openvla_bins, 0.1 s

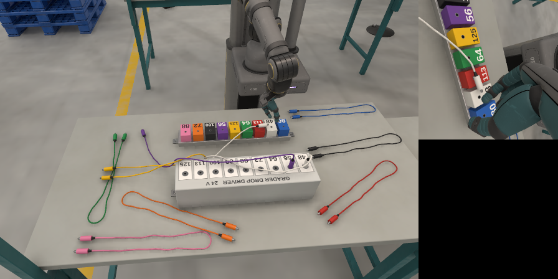R 206 -72 880, 37 77 52, -39 -38 84, 13, tips 13 21 104, 13 57 105, 5 37 63. Base. Camera 748, -1 -69 -72

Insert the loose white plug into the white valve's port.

124 125 133 140 135 128 43 128 128 128 128 128 128 128 128 128 128 128 128
